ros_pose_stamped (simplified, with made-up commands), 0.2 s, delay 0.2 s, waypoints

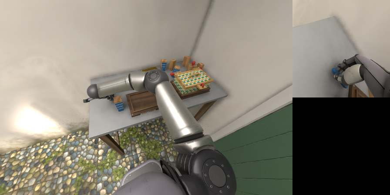R 584 -1 822, -6 -15 -99, 94 -35 0, 5, tips 13 29 104, 20 47 106, 6 47 105, -9 34 51. Base. Head -26 51. Camera 120 -34 1336, 56 -27 -78, -43 -90 0
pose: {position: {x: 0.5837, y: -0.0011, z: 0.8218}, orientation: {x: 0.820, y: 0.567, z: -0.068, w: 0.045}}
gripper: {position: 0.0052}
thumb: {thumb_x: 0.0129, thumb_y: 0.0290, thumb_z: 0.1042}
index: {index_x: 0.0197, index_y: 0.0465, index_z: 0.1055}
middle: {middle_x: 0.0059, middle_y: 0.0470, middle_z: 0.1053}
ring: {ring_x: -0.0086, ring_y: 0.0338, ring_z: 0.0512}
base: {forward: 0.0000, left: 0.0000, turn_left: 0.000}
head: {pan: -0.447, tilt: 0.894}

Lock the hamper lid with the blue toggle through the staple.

pose: {position: {x: 0.5831, y: -0.0012, z: 0.8670}, orientation: {x: 0.817, y: 0.571, z: -0.063, w: 0.044}}
gripper: {position: 0.0000}
thumb: {thumb_x: 0.0147, thumb_y: 0.0433, thumb_z: 0.0994}
index: {index_x: 0.0180, index_y: 0.0384, index_z: 0.1025}
middle: {middle_x: 0.0052, middle_y: 0.0401, middle_z: 0.1023}
ring: {ring_x: -0.0086, ring_y: 0.0347, ring_z: 0.0486}
base: {forward: 0.0000, left: 0.0001, turn_left: 0.000}
